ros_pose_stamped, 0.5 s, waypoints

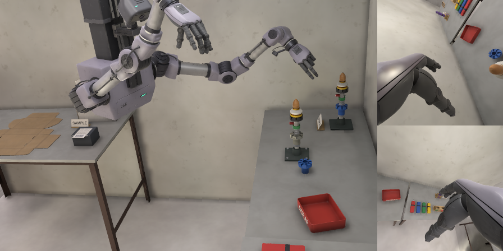R 607 -156 1542, 0 0 -100, 100 0 0, 96, tips 15 -12 123, 26 105 124, 5 106 125, -16 106 122, -40 102 103. L 623 620 1187, 44 38 -81, -68 73 -3, 96, tips 15 12 123, 26 -105 124, 5 -106 125, -11 -40 67, -27 -38 60. Base. Camera 1471 -1135 1912, -62 65 -44, 76 64 -13
right_pose: {position: {x: 0.6074, y: -0.1562, z: 1.5416}, orientation: {x: 0.707, y: 0.707, z: 0.000, w: 0.000}}
right_gripper: {position: 0.0960}
right_thumb: {thumb_x: 0.0150, thumb_y: -0.0120, thumb_z: 0.1231}
right_index: {index_x: 0.0259, index_y: 0.1054, index_z: 0.1244}
right_middle: {middle_x: 0.0050, middle_y: 0.1063, middle_z: 0.1253}
right_ring: {ring_x: -0.0161, ring_y: 0.1062, ring_z: 0.1217}
right_little: {little_x: -0.0397, little_y: 0.1020, little_z: 0.1032}
left_pose: {position: {x: 0.6229, y: 0.6202, z: 1.1866}, orientation: {x: -0.353, y: 0.885, z: 0.097, w: 0.288}}
left_gripper: {position: 0.0960}
left_thumb: {thumb_x: 0.0151, thumb_y: 0.0123, thumb_z: 0.1230}
left_index: {index_x: 0.0259, index_y: -0.1055, index_z: 0.1244}
left_middle: {middle_x: 0.0050, middle_y: -0.1062, middle_z: 0.1253}
left_ring: {ring_x: -0.0113, ring_y: -0.0398, ring_z: 0.0666}
left_little: {little_x: -0.0270, little_y: -0.0376, little_z: 0.0596}
base: {forward: 0.0000, left: 0.0000, turn_left: 0.000}

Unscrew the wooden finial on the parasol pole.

right_pose: {position: {x: 0.6070, y: -0.1560, z: 1.5415}, orientation: {x: 0.707, y: 0.707, z: 0.000, w: 0.000}}
left_pose: {position: {x: 0.5925, y: 0.5939, z: 1.1497}, orientation: {x: -0.366, y: 0.926, z: 0.033, w: 0.088}}
left_thumb: {thumb_x: 0.0150, thumb_y: 0.0119, thumb_z: 0.1231}
left_index: {index_x: 0.0259, index_y: -0.1054, index_z: 0.1244}
left_ring: {ring_x: -0.0112, ring_y: -0.0398, ring_z: 0.0665}
left_little: {little_x: -0.0268, little_y: -0.0375, little_z: 0.0598}
base: {forward: 0.0000, left: 0.0002, turn_left: 0.000}
